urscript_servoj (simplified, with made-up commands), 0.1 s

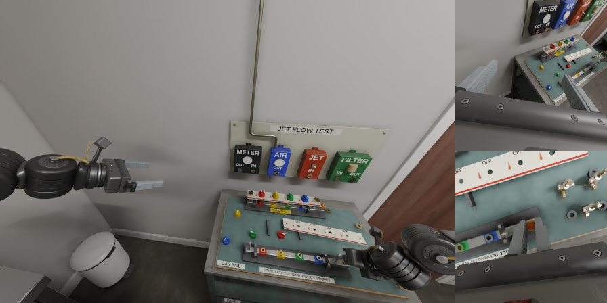R joints 79 88 -119 135 -43 -48 -39, 321 -481 89, 39 -16 -91, -37 -93 0, 14. L joints 63 54 -37 125 -64 -4 -82, 535 181 387, 48 -73 -49, -83 -56 1, 110. Torso joints 797. Base. Camera 138 -12 713, 83 -11 -55, -14 -99 0
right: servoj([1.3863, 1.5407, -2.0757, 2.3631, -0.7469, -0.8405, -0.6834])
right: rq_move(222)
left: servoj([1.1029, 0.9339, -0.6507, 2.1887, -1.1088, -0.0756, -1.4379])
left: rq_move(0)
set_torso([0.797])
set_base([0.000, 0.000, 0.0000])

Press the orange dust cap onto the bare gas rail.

right: servoj([1.3671, 1.5353, -2.0863, 2.3499, -0.7007, -0.8460, -0.7151])
right: rq_move(234)
set_base([0.000, 0.000, -0.0005])
